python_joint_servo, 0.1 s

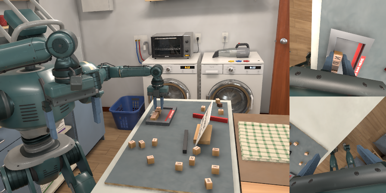R joints 126 13 -103 71 -56 98 -124, 478 -44 1175, 0 0 -100, 0 -100 0, 110. L joints 99 143 -96 105 82 -91 86, 44 631 908, -1 0 -100, 84 55 -1, 25. Torso joints 377. Base. Camera 1075 -293 1456, -74 59 -33, 64 76 -7
right.servo_j([2.202, 0.228, -1.797, 1.235, -0.970, 1.712, -2.162])
right.gripper.move(0.110)
left.servo_j([1.728, 2.491, -1.681, 1.837, 1.437, -1.595, 1.500])
left.gripper.move(0.025)
torso.move(0.377)
base.move(0.000, 0.000, 0.000)

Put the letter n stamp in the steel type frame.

left.servo_j([1.731, 2.496, -1.694, 1.846, 1.431, -1.585, 1.505])
left.gripper.move(0.019)
